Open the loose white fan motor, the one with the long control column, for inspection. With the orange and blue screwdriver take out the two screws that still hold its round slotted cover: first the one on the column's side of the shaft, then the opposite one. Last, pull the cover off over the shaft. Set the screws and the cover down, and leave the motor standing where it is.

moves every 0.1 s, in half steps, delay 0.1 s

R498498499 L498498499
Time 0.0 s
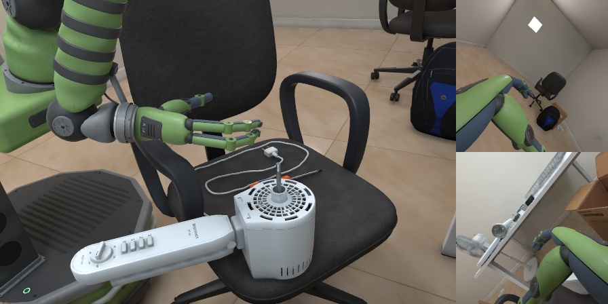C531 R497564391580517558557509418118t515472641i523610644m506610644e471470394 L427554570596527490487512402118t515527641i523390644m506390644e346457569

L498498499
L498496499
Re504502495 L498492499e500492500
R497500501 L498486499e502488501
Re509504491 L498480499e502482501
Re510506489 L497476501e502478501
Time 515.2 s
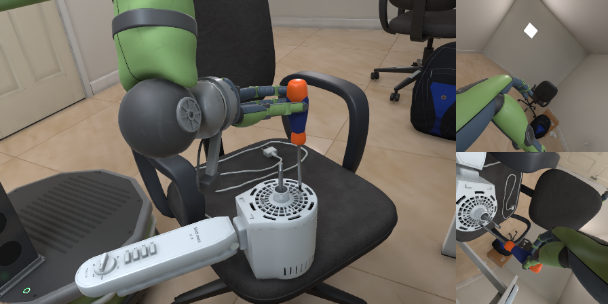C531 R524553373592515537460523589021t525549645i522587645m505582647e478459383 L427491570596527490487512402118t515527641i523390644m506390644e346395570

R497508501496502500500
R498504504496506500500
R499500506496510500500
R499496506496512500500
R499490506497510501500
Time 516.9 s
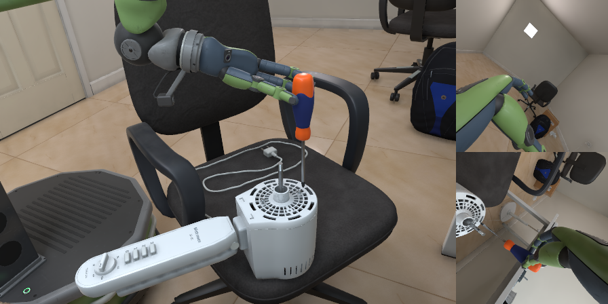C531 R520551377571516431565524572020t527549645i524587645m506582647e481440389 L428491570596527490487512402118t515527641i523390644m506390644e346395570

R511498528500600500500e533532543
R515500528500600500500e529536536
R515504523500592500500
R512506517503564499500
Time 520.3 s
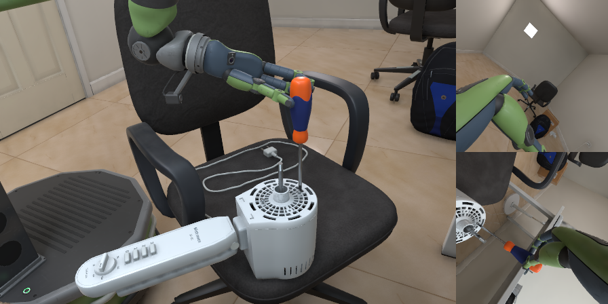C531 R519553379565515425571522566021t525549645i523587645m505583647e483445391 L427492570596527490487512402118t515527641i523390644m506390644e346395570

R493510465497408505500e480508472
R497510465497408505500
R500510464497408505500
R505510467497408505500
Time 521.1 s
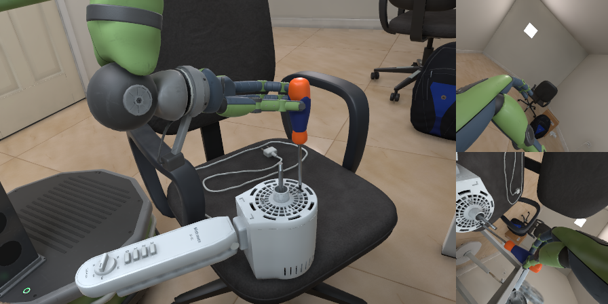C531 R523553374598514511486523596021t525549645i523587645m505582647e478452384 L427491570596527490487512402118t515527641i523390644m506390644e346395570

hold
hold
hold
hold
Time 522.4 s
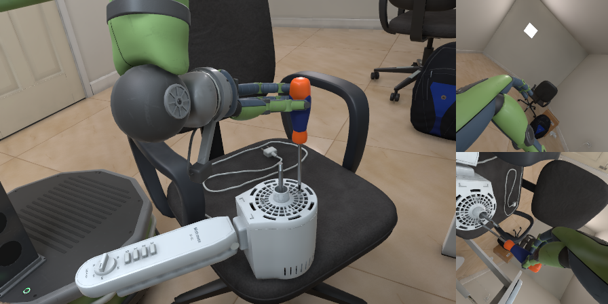C531 R525552374594517529468524592020t527549645i524587645m506582647e479454384 L428491569596527490487512402118t515527641i523390644m506390644e346395570

R481490524500588500500
R479494530500606500500
R481498535500612500500
R482500536499610502500e510466520
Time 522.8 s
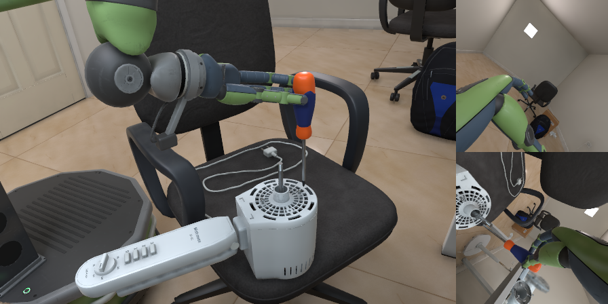C531 R524550375598515491506524597020t527549645i524587645m506582647e479444386 L427491570596527490487512402118t515527641i523390644m506390644e346395570

R487500536501606503500e511478519
R490500533501602503500e515492520
R496498531502600501500e522506528
R501498530500598500500e529514536
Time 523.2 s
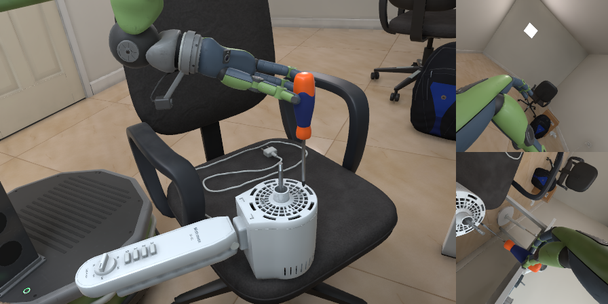C531 R521551378572516432564524573020t527549645i524587645m506582647e481440389 L428491570596527490487512402118t515527641i523390644m506390644e346395570

R507498530500598500500e532520540
R513498529500600500500e533528543
R516500526500600500500e530534539
R517504524500596500500e527542536
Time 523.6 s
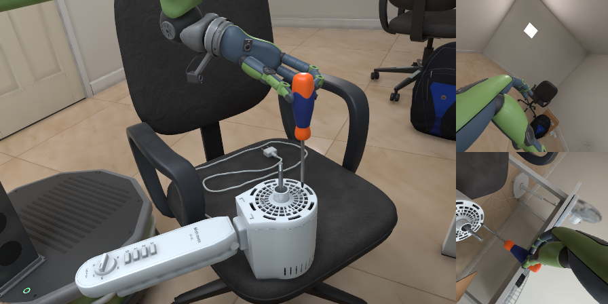C531 R520551380527516405592524530020t527549645i524587645m506582647e485442395 L428491570596527490487512402118t515527641i523390644m506390644e346395570

R512506517500568500500
R504508511503534499500
R497506501501506498500
R496504498501494498500
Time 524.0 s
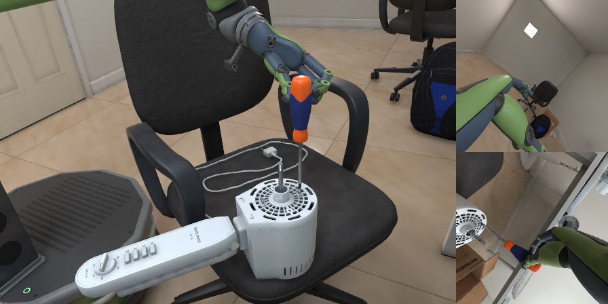C531 R520552383493516402597525497020t527549645i524587645m506582647e489448399 L428491570596527490487512402118t515527641i523390644m506390644e346395570

R497504496
R498504499
hold
hold
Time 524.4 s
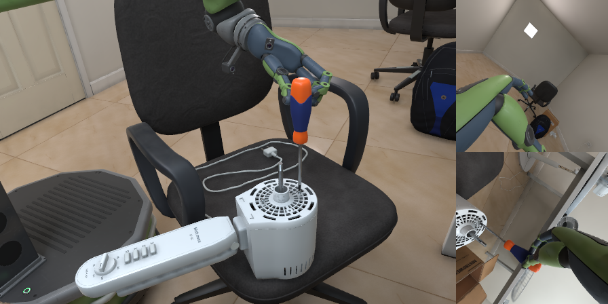C531 R520553383495516401597524500020t527549645i524587645m506582647e489448399 L427491570596527490487512402118t515527641i523390644m506390644e346395570

R494502499500494500500
R491504500500488500500
R489504499500480500500
R489506499500478500500
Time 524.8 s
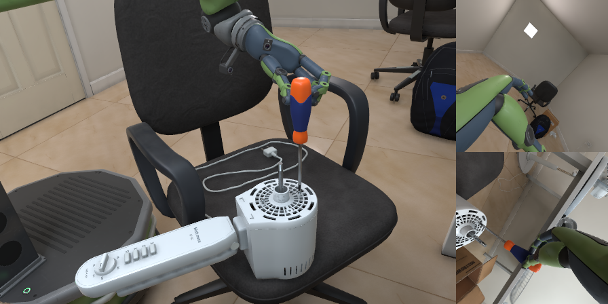C531 R519553383499516401597524503020t527549645i524587645m506582647e489448399 L428491570596527490487512402118t515527641i523390644m506390644e346395570

R489508499502476501500
R488510501502476501500
R487512498502470501500e492502485
R485514495501460503500
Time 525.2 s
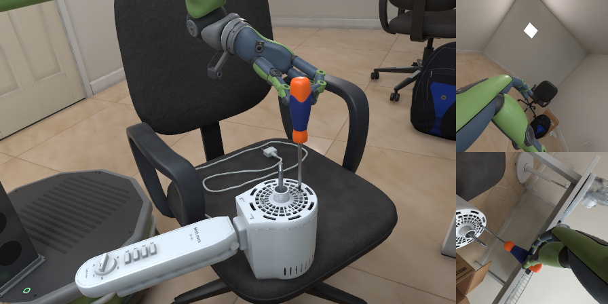C531 R519553383512516402596523515021t526549645i523587645m505582647e489447399 L427491570596527490487512402118t515527641i523390644m506390644e346395570

R480512486501442503500
R477512478501428503500e481490471
R477510473500418504500e476488466
R479510470500412504500e474490463
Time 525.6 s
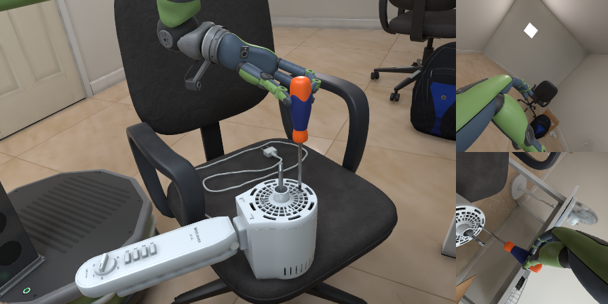C531 R519553381541515410587522543021t525549645i523587645m505583647e487446396 L427492570596527490487512402118t515527641i523390644m506390644e346395570

R482510469500410504500e476490466
R484510465499408506500e475496465
R488510465499408506500
R491510464499408506500
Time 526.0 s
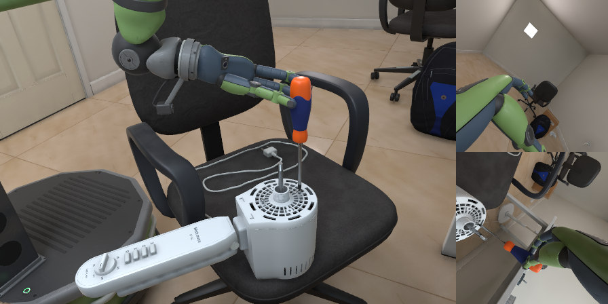C531 R520553378577514438558522578021t525549645i523587645m505583647e483445391 L427491570596527490487512402118t515527641i523390644m506390644e346395570

R496510467499408506500
R501510467497408505500
R504512469496408505500
R507512468496408505500
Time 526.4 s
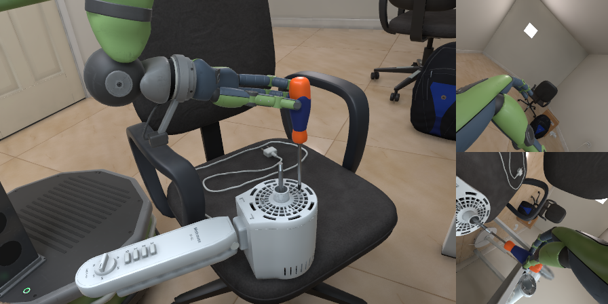C531 R521553376597515481515522596021t525549645i523587645m505583647e480446387 L427491570596527490487512402118t515527641i523390644m506390644e346395570

R510512471496408505500
R512512475496414505500e489568486
R511512483496436505500e486550484
Re491530491
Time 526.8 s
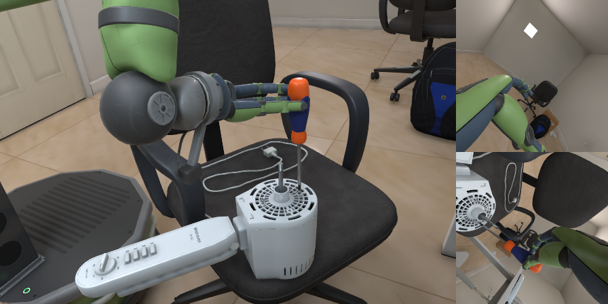C531 R524553374595515528469523592021t525549645i522587645m505582647e479455384 L427491570596527490487512402118t515527641i523390644m506390644e346395570

hold
hold
hold
hold
